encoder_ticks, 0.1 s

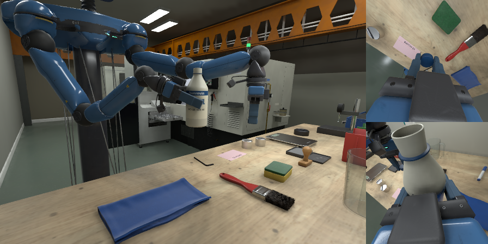R joints -35 31 94 0 -57 0, 661 189 250, 76 53 -37, 57 -82 0, 74. L joints 15 70 31 0 -101 20, 730 390 183, 0 0 -100, 57 -82 0, 33. Torso joints 706. Camera 1112 -228 303, -78 59 -19, 60 80 1
1650,2406,3118,2046,1394,2052,74,2218,2847,2398,2047,897,2276,33,706

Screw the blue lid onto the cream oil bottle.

1650,2405,3117,2045,1396,2052,64,2218,2851,2387,2047,905,2276,23,710
